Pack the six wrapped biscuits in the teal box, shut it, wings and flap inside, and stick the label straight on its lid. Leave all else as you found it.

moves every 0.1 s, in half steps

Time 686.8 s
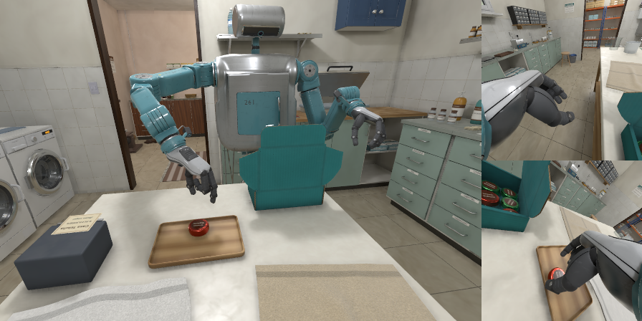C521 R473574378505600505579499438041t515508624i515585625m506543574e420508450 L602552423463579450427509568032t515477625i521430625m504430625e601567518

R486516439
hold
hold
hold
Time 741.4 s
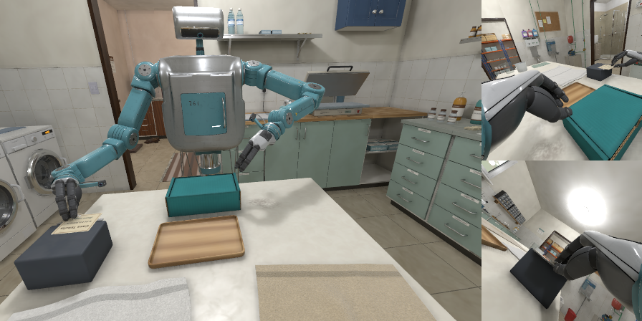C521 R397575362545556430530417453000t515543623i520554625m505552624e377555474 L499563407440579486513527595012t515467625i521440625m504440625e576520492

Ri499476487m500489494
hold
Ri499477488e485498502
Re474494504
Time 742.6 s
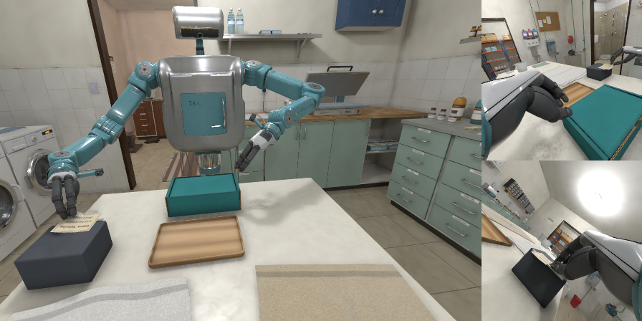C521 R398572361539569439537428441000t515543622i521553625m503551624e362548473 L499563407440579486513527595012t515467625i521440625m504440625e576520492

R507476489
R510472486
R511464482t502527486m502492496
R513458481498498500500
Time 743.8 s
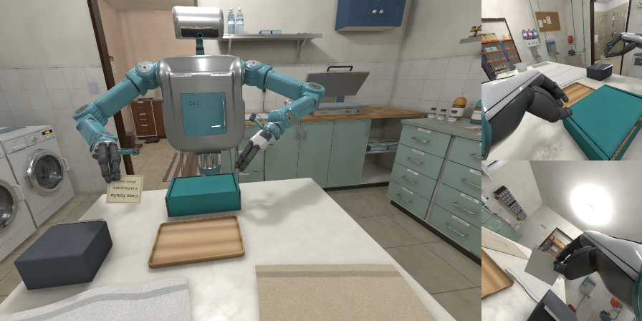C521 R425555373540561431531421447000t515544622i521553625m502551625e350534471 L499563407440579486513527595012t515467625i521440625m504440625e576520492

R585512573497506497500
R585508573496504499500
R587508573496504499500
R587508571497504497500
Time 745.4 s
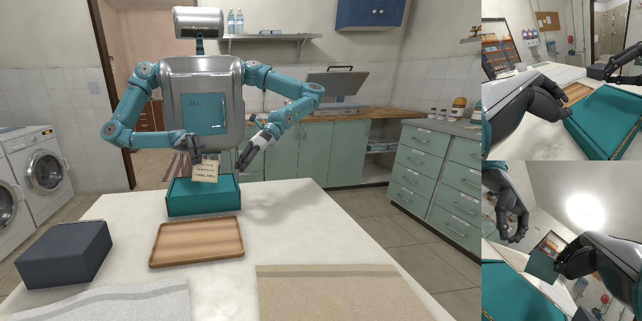C521 R466559407535555424523416450000t515543623i521553625m503552625e372552472 L499564407440579486513527596012t515467625i521440625m504440625e576520492

Re502480509 Le494480499
Re503474511 L500500500e490478500
Re505474514 Le490478500
Re507470514 Le488474499
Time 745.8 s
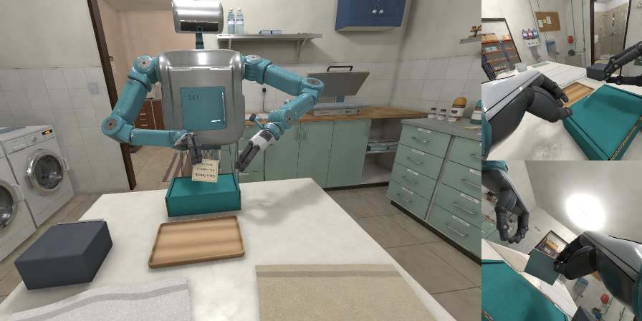C521 R466559407535555424523416450000t515543623i521553625m503552625e373547474 L499563407440579486513527595012t515467625i521440625m504440625e575515492

Re507468514 Le486472499
Re509466513 Le486470497
Re510466511 Le487468495
Re510468511 Le487468495
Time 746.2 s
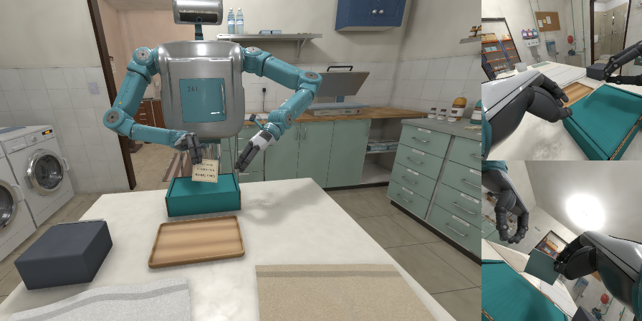C521 R466559407535555424523416450000t515543623i521553625m503552625e375540476 L499564407440579486513527595012t515467625i521440625m504440625e572509491

Re510470511 Le487468493
R500500500t501525487e508474508 L500498500e489472493
Re507478506 Le491476494
R500498500
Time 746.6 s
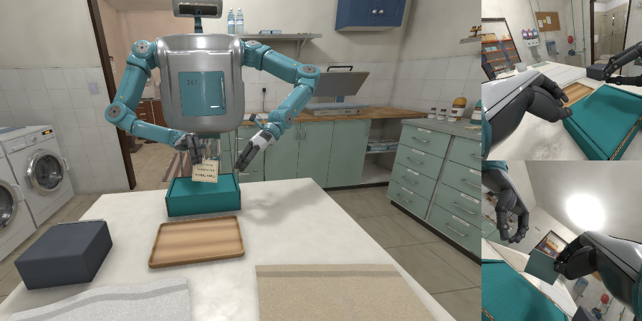C521 R466559407535555424523416450000t515543623i521552625m503552625e377535478 L499563407440579486513527595012t515467625i521440625m504440625e569503490

Re501490502 Le497490497
hold
hold
hold
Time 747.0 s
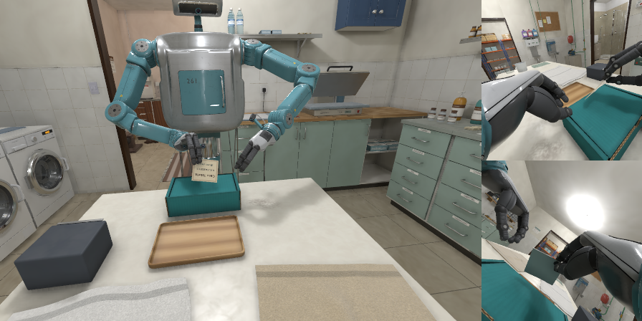C521 R466559407535555424523416450000t515543623i521552625m503552625e377533478 L499564407440579486513527595012t515467625i521440625m504440625e569502489

hold
hold
R498522501500498500500m502487492 L487504501
R495542505498498500500 L475508502e487536509
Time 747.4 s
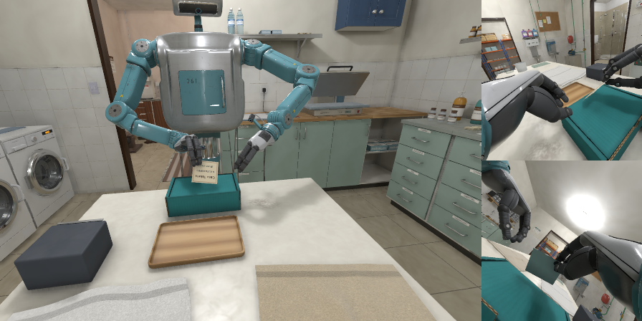C521 R466562407535555424523416450000t515543623i521553625m502551625e377534479 L498564407440579486513527596012t515467625i521440625m504440625e569503490

R493546513495498497500 L469512500e483542510
R491536518491500496500 L471512501e481540510
R491530518491500496500 L473512501e480536507
R491530518491500496500t501525487m504487491 L471512501
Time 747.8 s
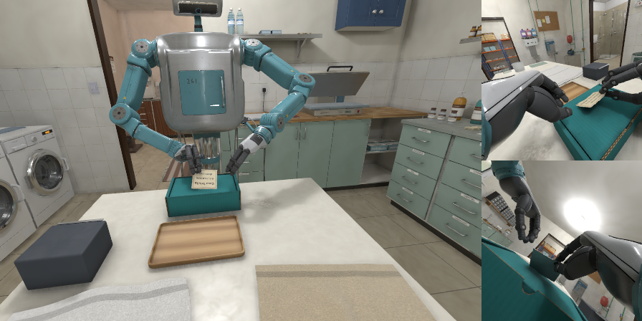C521 R464569410537549421521413455000t515543623i521552625m501551625e379536481 L491567407440579486513527596012t515467625i521440625m504440625e565511491

R492530515491500496500 L471512501
R496526509491500496500 L473512501
R499516506 L484508500
hold
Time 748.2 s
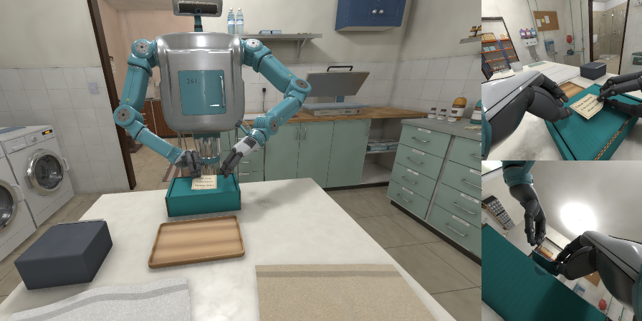C521 R464573412538544419519410460000t515543623i521552625m503551624e382538483 L487568408440579486513527595012t515467625i521440625m504440625e561516492

hold
hold
R499502498500498500500 L481504495
R497502497500494500500 L461510490502500500500
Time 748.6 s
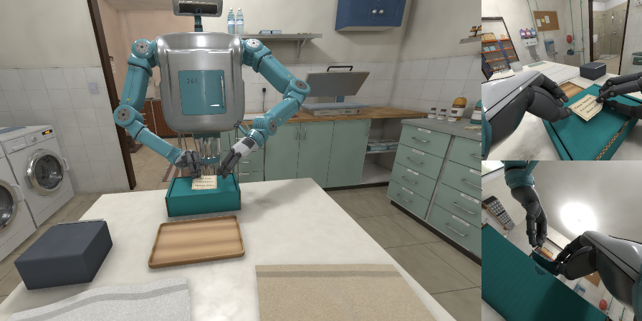C521 R464574412539544419519410460000t515543623i521552625m503551624e382537483 L484569407440579486513526596012t515467625i521440625m504440625e560517492

R497504497 L451516488
L455516489
L470520495
L486522497
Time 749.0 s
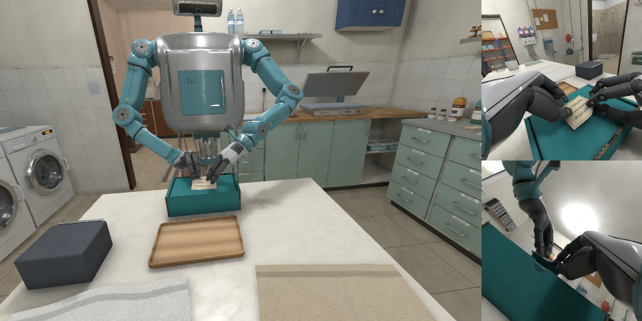C521 R463574412540544420520410460000t515543623i521552625m503551624e381537482 L477573405440579487513526596012t515467625i521440625m504440625e552521489

L495522497
L498520500
L500512500
L501510502t499500500m500499500
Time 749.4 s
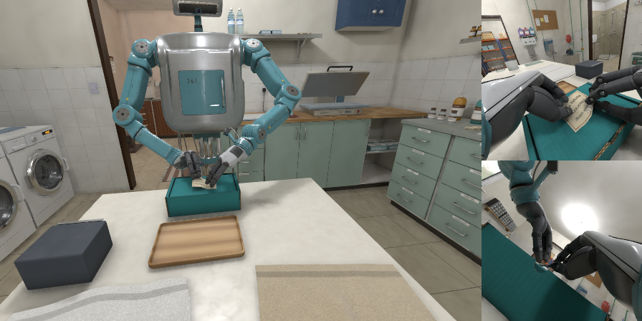C521 R463574412540544420520410460000t515543623i521552625m503551624e381537482 L476575405439578486513527596011t516466624i521440625m504440625e550522489

L501498504
L500488510
L495486521
R500500500 L494496532
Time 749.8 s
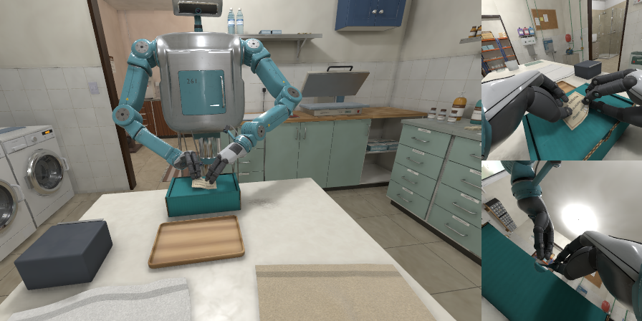C521 R463574412540544420520410460000t515543623i521552625m503551624e381537482 L476573408440579487513526596012t515466624i521440625m504440625e551523491

L496510526
L497518512
L500516502
R500500500502500500500 L500512500500500500500
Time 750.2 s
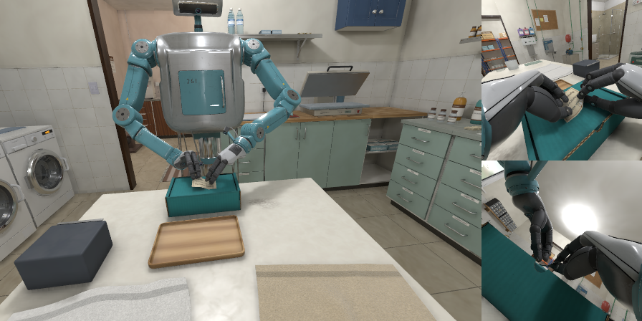C521 R463574412540544420520410460000t515543623i521552625m503551624e381537482 L475575410439578486513527596011t516466624i521440625m504440625e551526494

R500500498511500505500t500524488i498477487 L500512500t499501500
R501498494522500512500
R501496494529500516500 L500514502t498502500m500500501
R503494495529500516500e477488492 L500516502
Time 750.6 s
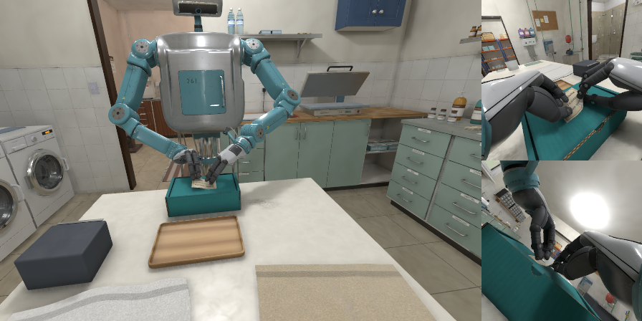C521 R463574412536560428527420447000t514543623i521552625m503551624e378536482 L475575410439578486513527595011t516466624i521440625m504440624e551526494

R504494493529500516500
R504494493530500514500
R504496493530500514500 Lt497502501m500499502
R506496493529498516500
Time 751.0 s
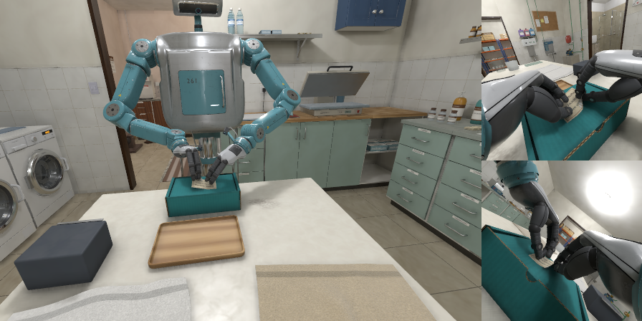C521 R464574411529577443534436431000t514543623i520553625m503551624e375533479 L475575410439578486512527595011t517466624i521440625m504441625e551526494

R506496491529498516500 Lt498499500i500502500m500499501
R506498493528500513500 Lt499494498i500504499m500501500
R503500495518500509500 Lt499496499i500503499
L500516502t499498500i500501500
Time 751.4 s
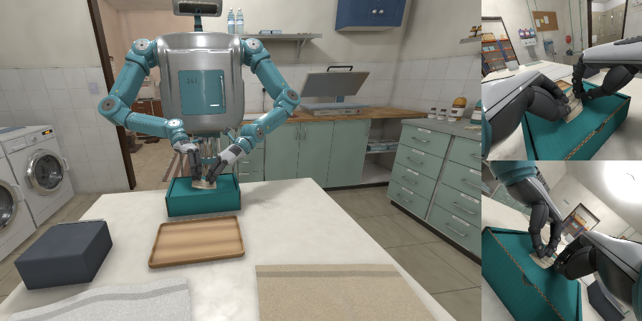C521 R464573410523587455539450423000t514543623i520553625m503550623e375528472 L475575410439578485513527595005t516462623i521443624m505441624e551526494

Lt499504501i500497501m499499501
Lm499498502
Lt499505501m499498502
Rt500513495i499487494m501494497 Lt499505501
Rt500501500i500499500m500499500 Lt499505501m500497502
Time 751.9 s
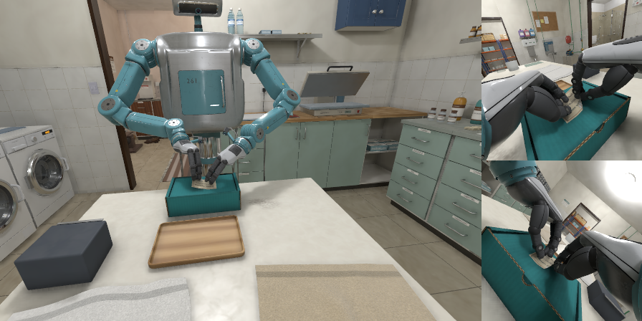C521 R464573410522587455539450423000t514543623i520553625m503550623e375528472 L475575410439578485513528595008t516464624i521440625m504441624e551526494

Rt500499500i500501500m500501500 Lt499506501
Rt500499500i501502500m500502500 Lm499497503
Rt500498499i500502499m500502499 Lt499506501m499496503
Rt500498500i500503500m500503500 Lt498506501
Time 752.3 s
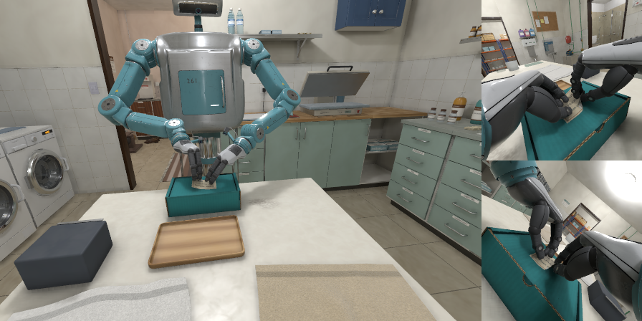C521 R464573411523587456539450423000t514540623i520555625m503553624e375528472 L475575410439578485513528595010t516466624i521440625m504441625e551526494

Rt501490500i500509500m500510500
Rt501483501i501512501m500514501
Rt502482501m501512502 Lt498505502m499495503
Rt501485501
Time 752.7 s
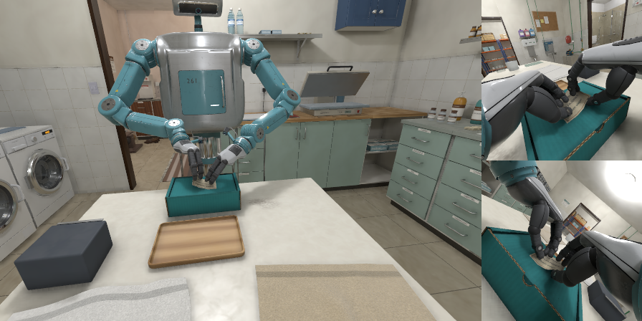C521 R464573410523587455539450423024t514527624i521566625m503566625e375528472 L475575410439578485512527595011t516466624i521440625m504441625e551526494

R500500500
Rt501492501i500501500 Lt497506501m500494503
Rt501495501
Rt501498501 Lt497507501
